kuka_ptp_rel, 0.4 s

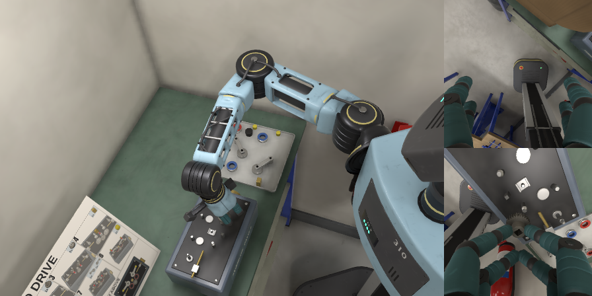R joints 91 61 -94 117 96 -97 125, 379 -247 1050, -20 -8 -98, 35 -94 1, 12, tips 19 -13 130, 19 15 131, -19 6 129, -19 -5 128. L joints 112 51 -85 117 -67 103 -20, 379 162 1217, 0 0 -100, 0 -100 0, 112, tips 19 66 131, 19 -66 131, -19 -66 131, -19 66 131. Torso joints 795. Base. Camera 419 207 1978, -7 -57 -82, -96 25 -10

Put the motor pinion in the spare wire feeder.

R: PTP_REL {A1 -1.98, A2 -1.65, A3 -0.64, A4 -1.50, A5 -1.65, A6 1.77, A7 0.73}
R: GRIP(0.0)
L: PTP_REL {A1 0.03, A2 0.06, A3 0.04, A4 0.13, A5 0.05, A6 0.00, A7 0.08}
